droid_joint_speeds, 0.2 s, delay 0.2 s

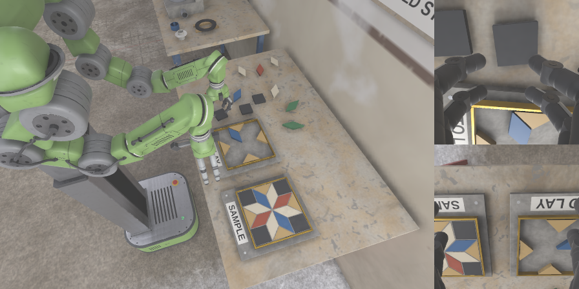R joints 6 -59 96 80 106 164 10, 354 -227 191, 0 0 -100, 0 100 0, 126, tips 18 -74 147, 18 74 147, -18 74 147, -18 -74 147. L joints -16 -4 43 70 125 141 -35, 486 82 69, 0 0 -100, 100 6 0, 40, tips 19 28 147, 18 -28 146, -18 -28 147, -18 28 146. Torso joints 795. Base. Camera 323 -617 867, 11 54 -83, 96 -28 -6

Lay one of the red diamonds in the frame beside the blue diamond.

[0.00, 0.00, 0.00, 0.00, 0.00, 0.00, 0.00, 0.00, 0.000, 0.000, 0.000, 0.000, 0.000, 0.000, 0.000, 0.000, 0.000, 0.000, 0.000, 0.000, 0.00, 0.00, 0.00, 0.00, 0.00, 0.00, 0.00, 0.68, 0.000, 0.000, 0.000, 0.000, 0.000, 0.000, 0.000, 0.000, 0.000, 0.000, 0.000, 0.000, 0.000, 0.000, 0.000, 0.00]
